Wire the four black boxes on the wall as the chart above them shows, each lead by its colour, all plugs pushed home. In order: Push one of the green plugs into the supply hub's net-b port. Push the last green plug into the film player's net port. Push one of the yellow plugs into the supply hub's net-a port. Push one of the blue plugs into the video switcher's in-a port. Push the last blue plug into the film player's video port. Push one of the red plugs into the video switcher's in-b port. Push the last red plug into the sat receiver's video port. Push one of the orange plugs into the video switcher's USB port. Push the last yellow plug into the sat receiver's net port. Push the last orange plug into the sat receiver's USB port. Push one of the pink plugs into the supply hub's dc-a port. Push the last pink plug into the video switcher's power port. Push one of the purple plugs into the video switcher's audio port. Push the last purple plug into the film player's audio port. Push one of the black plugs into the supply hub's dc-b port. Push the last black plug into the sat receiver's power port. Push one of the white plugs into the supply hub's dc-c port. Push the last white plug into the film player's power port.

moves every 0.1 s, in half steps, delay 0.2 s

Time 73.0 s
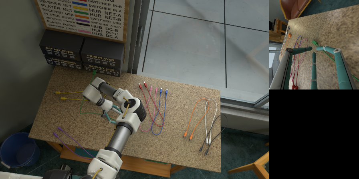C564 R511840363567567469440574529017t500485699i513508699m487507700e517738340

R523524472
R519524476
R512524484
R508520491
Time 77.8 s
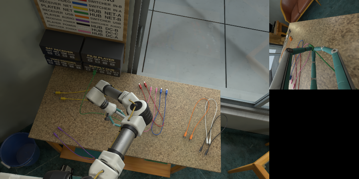C564 R517838356567566467440575529007t500485699i507502699m493502699e525736336

B476446500
B475444500
B476446500
B477451500
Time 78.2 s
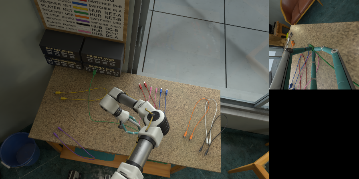C564 R539838344566567467440574530007t500485699i507502699m493502699e544736325

B480458500
B485468500
B491480499
hold
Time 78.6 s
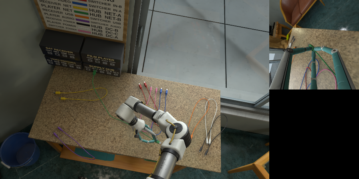C564 R559838332566567467440574530007t500485699i507502699m493502699e564736313

hold
hold
hold
hold
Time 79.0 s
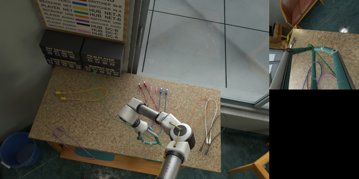C564 R560838331566567467440574530007t500485699i507502699m493502699e568736311

hold
hold
hold
hold
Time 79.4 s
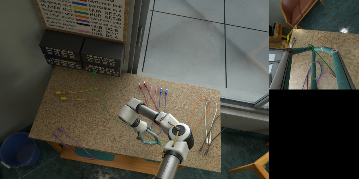C564 R561838330566567467440574530007t500485699i507502699m493502699e569736310

hold
hold
hold
R486488506500494500500
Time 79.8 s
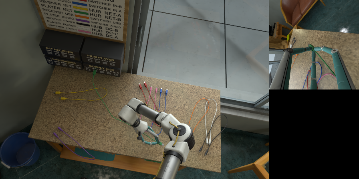C564 R561838330566567467440574530007t500485699i507502699m493502699e569736310

R471478514500486500500
R450462525500474500500
R434452534501466499500
R424442542501460499500
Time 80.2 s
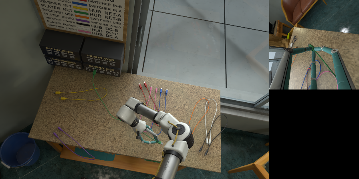C564 R558836332568567470439574527007t500485699i507502699m493502699e568735311

R416440545501458499500
R414436547500456500500
R414436547500454500500
R417436546500454500500
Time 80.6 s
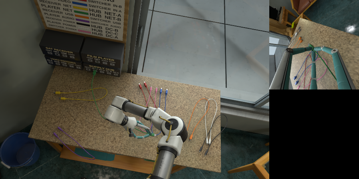C564 R546827341573567487434574512007t500485699i507502699m493502699e560729316

R417436546501454499500
R417436546501456499500
R417436546500456500500
R417436546500454500500
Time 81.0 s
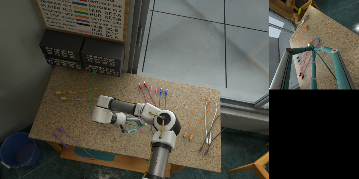C564 R531816351574567508434574493007t500485699i507502699m493502699e550721320

R420438546500454500500e454446509
R420444546501454499500
R420448546501456499500
R419454548500454500500
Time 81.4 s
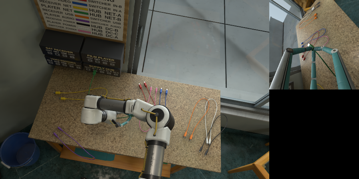C564 R516805360569567528438574475007t500485699i507502699m493502699e542713322

R422456548500454500500
R422460548500454500500
R423460549501454499500
R422462548500454500500
